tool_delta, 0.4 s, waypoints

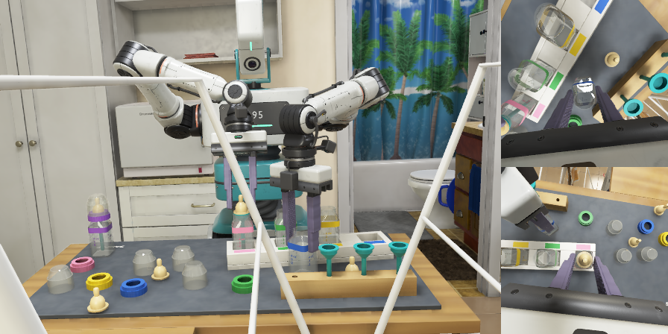R -35 279 1046, -1 94 -34, -100 0 5, 41. L 92 342 943, 0 100 0, 71 0 -71, 49. Base. Camera 1285, -1 18 98, 100 5 0

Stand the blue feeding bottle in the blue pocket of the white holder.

R515507457499499500500 L528505448500500512497
